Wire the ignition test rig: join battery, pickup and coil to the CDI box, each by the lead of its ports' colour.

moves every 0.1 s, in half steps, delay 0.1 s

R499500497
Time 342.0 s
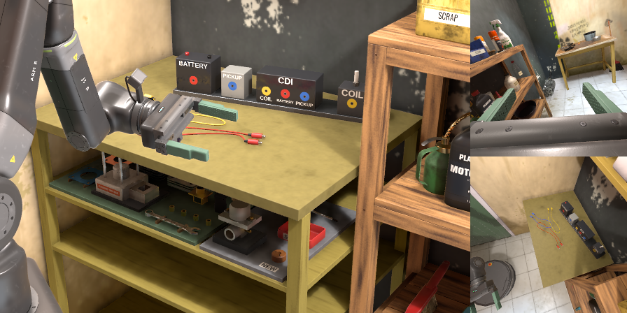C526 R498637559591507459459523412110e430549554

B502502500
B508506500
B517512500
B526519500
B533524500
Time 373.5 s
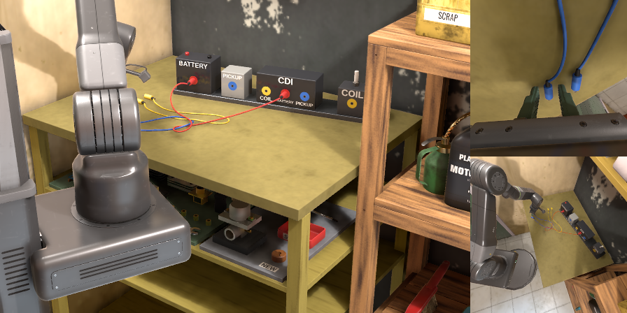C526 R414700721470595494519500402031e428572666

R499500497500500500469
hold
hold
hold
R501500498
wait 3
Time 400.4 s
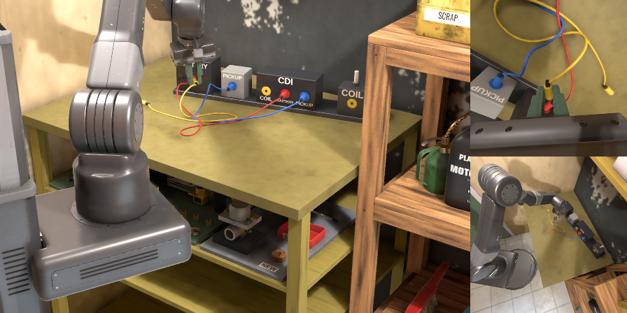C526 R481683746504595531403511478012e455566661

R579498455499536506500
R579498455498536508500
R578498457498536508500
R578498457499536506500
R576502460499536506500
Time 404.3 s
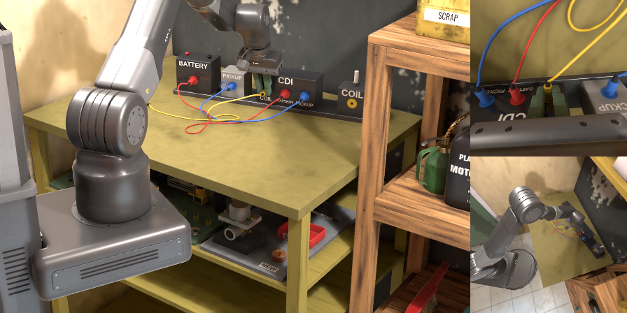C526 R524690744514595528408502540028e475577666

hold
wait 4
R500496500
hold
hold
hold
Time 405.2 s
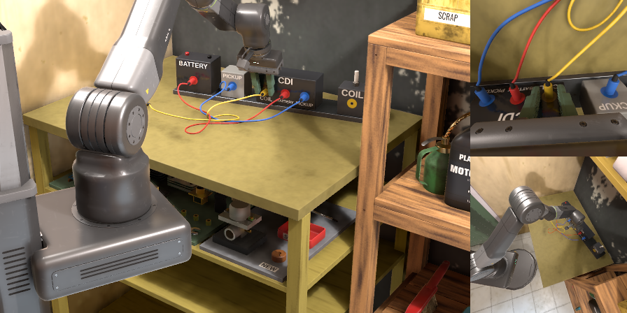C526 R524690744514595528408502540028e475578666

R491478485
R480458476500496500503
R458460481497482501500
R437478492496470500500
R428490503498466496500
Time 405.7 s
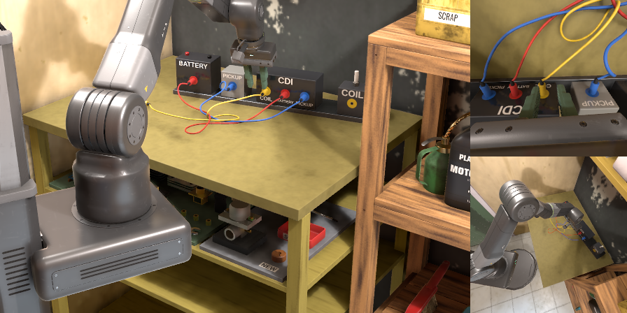C526 R515683741510596527404502528028e471570662

R430496506499464494500
R431500509500462493500
R433500510502462492500
R431500509502464492500
R431500509500464493500
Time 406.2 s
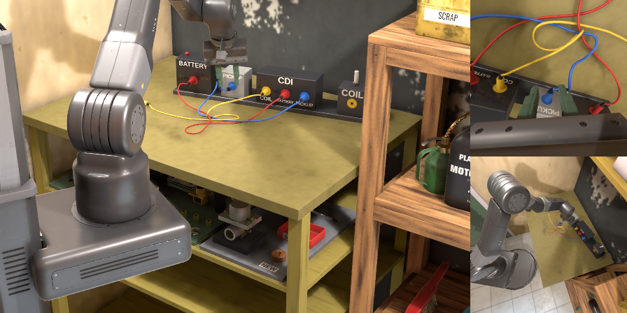C526 R496683744507595531401510493031e461568662

R429500508499464494500
R429500508499464497500
R429500508497462501500
R429500508495462504500
R432500507493464507500
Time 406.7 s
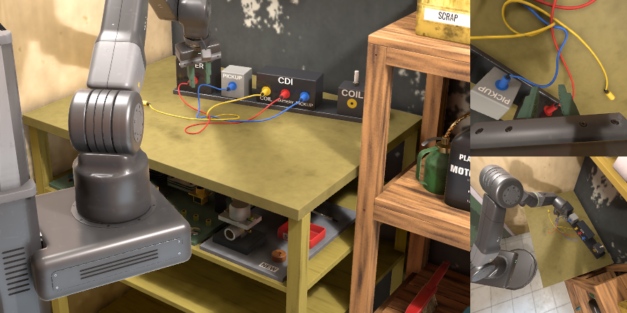C526 R476684747498596529410510458031e454568663

R433500506494464510500
R434500504495464511500
R434500504497464512500
R433500506498464511500
R433500506501464510500
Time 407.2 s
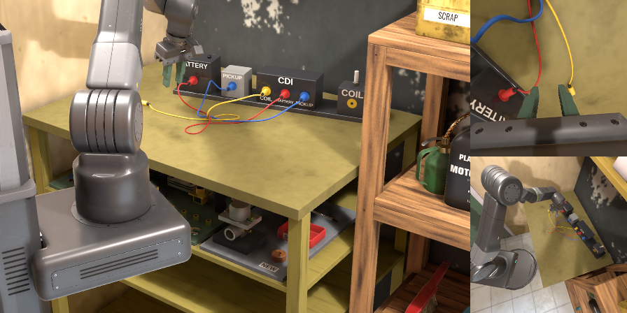C526 R458684749479596521429500429031e450571666

R432502507504464509500
R436510508505466508500
R454524507504476505500
R472532507503484502500
R488522504
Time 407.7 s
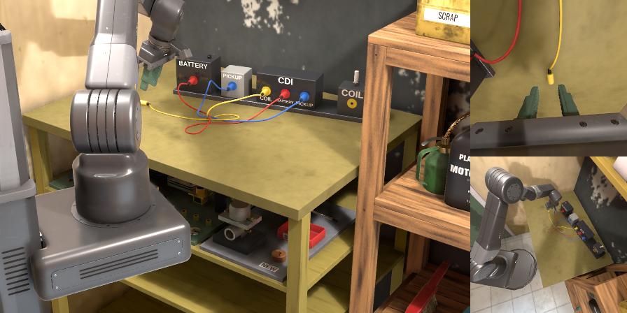C526 R443689752469594517451499413031e446576670

R498506499502498501500
hold
hold
R497510498
R493522496
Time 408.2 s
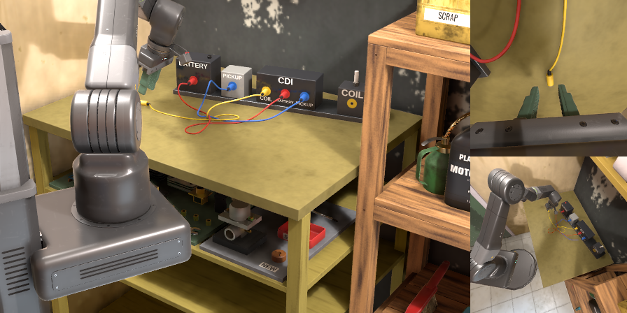C526 R443691752468593517452500413031e445577671

R493528496
R491528499
R492524502
R492520502
R494514501
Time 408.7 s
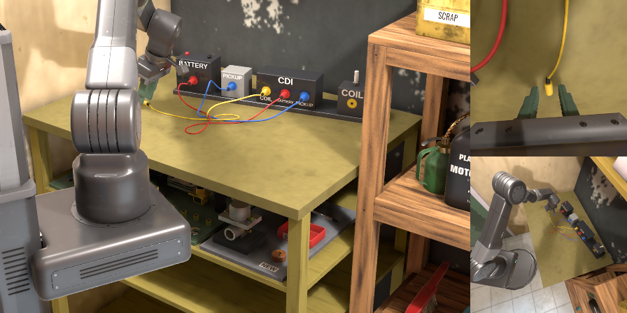C526 R441699753468593517451500413031e444581674

R496508500
hold
R499500497
R501498498500500500469
hold
hold
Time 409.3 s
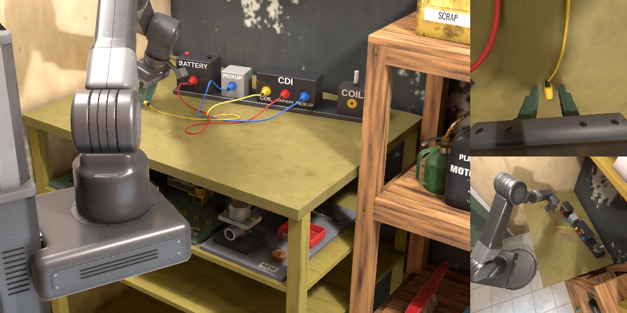C526 R440700753468593517451500413031e444582675

hold
hold
hold
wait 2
R505476496501502498500
R515450491499506497500
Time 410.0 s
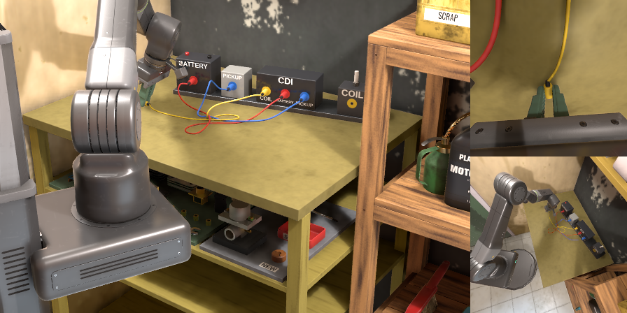C526 R440700753469593517451500413011e444581674

R542436481498516496500
R569436472496526495500
R588448467496532491500
R598464464497532489500
R601482461499532486500
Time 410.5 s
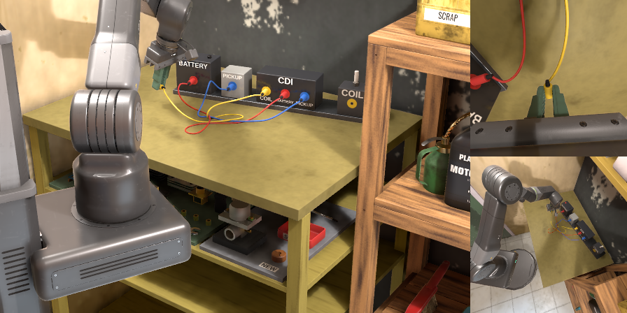C526 R457685747478595521434501425011e451568664

R604492461502534485500
R604498461504534486500
R604500461504532486500
R604498461506532487500
R604498461507532488500
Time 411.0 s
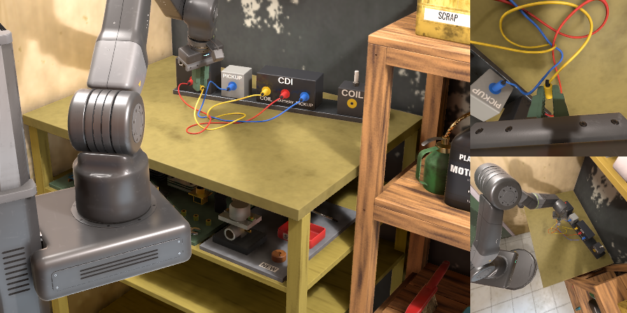C526 R486683736498596527415512450011e460563657

R604498461506532490500
R602498460506532494500
R603498458504532498500
R606498455503532499500
R602496457503530502500
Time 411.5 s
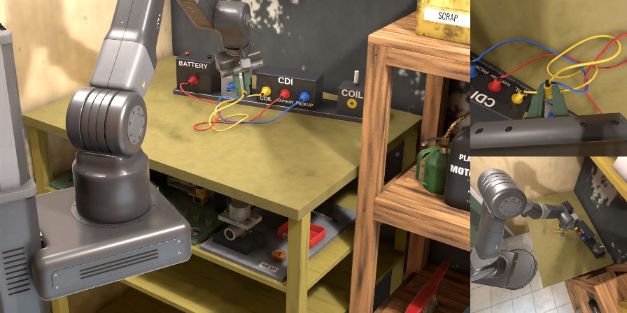C526 R515683725512595530404519479011e472562653

R598498459504530505500
R598498459503530507500
R601498459502530508500
R599498458502530508500
R599498458503528507500
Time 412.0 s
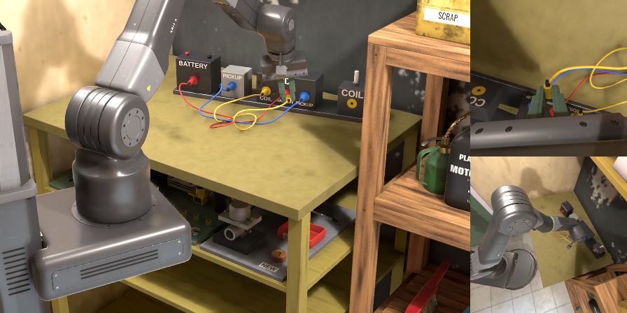C526 R544683714515595529401513508011e487565649

R598496459505528503500
R596500463506530501500
R586510483504528500500
R573520503506522499500
R548526520504514498500
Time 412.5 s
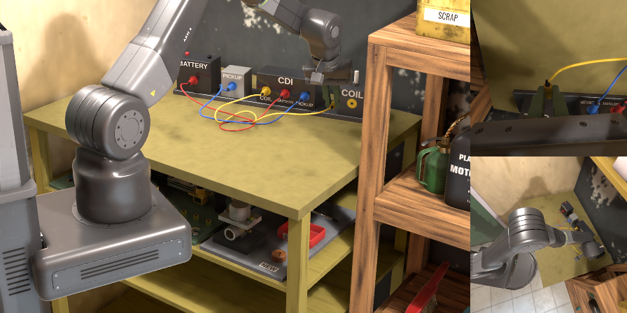C526 R569685706519594529407509534011e500573647

R525524527504508498500
R509512520503504499500
R501502506
hold
hold
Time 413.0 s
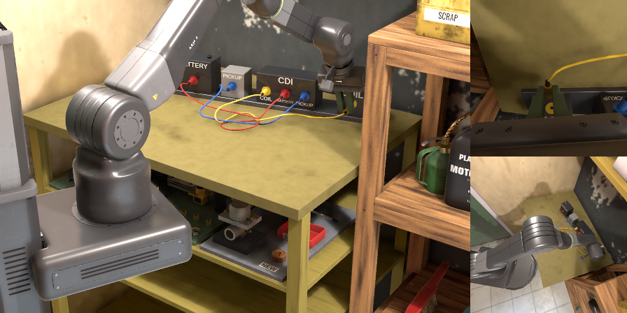C526 R575689711522593530409508540011e502578650

R505498515
R510498530
R509500531
R507498523
R507496519
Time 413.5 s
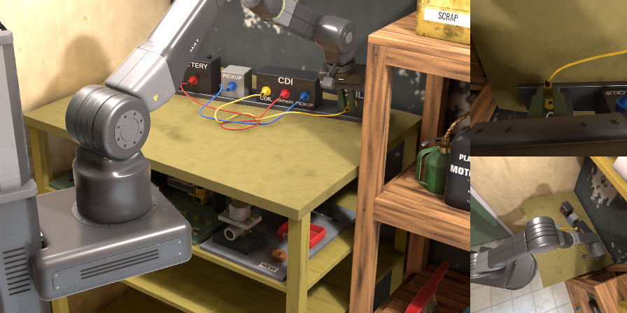C526 R577689717521593530409508540011e503582653

R508498517
R508500517
R507498516
R504498512
hold
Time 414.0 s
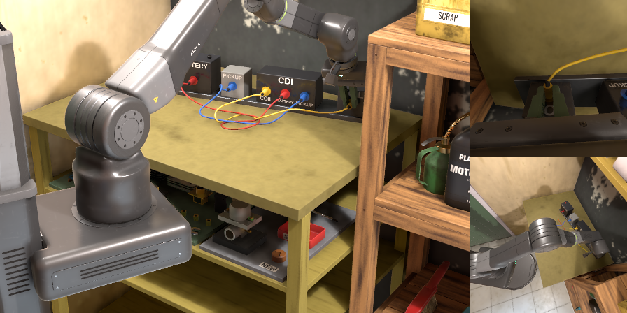C526 R579689721521593529409508540011e504586655

hold
R502496501
R500496496
R499496494
hold
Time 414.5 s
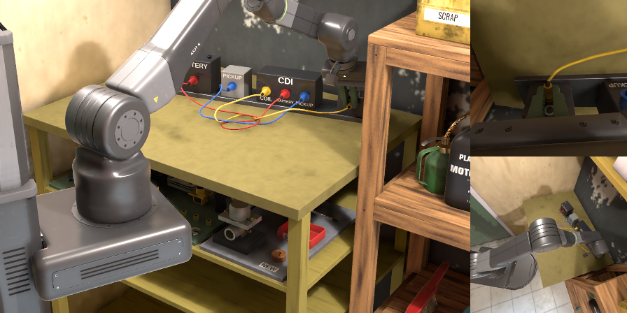C526 R579689721521593530409508540011e504585655

hold
R498496496500500500517
hold
hold
hold
hold
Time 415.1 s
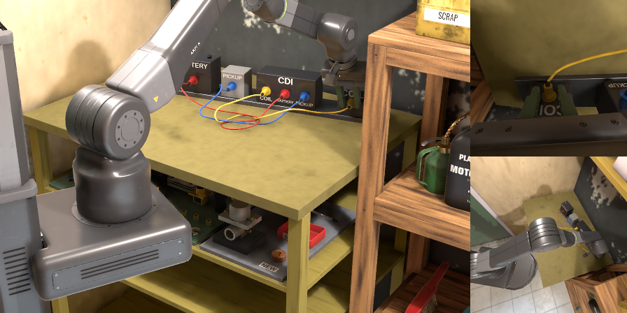C526 R578689720522593529409508540028e504584655

hold
R497490493
R491474485
R485456472
R480444457
R475438445
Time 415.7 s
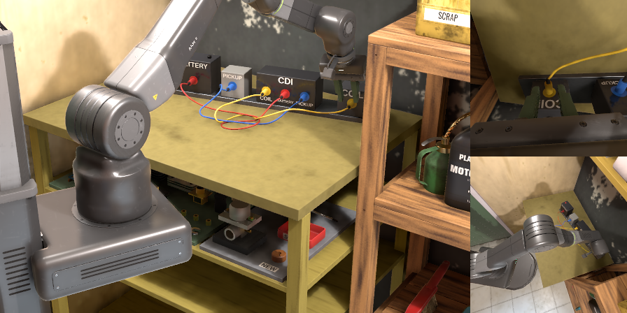C526 R575681715522593530409509540028e500576650

R471442437
R468448433
R470452434
R476460443
R484470457
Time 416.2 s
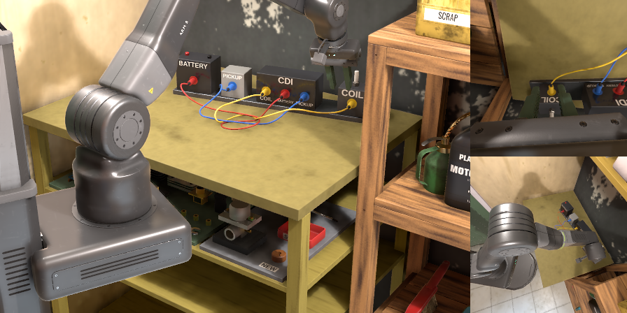C526 R568667698522593530409509540028e492559636

R490482475
R495492490
hold
hold
hold
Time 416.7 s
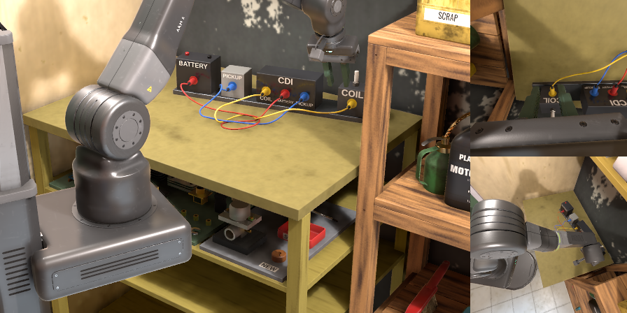C526 R567665695521593530409508540028e491557634

hold
hold
hold
hold
hold
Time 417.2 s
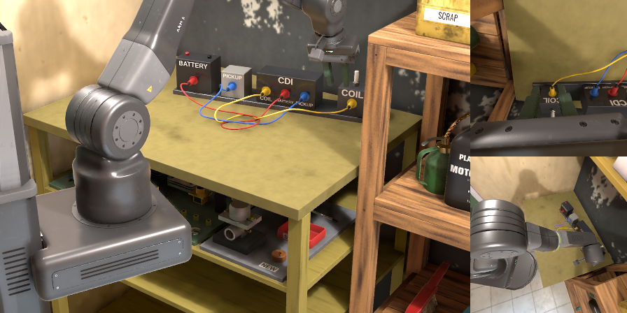C526 R567665695521593530409508540028e491557634

done
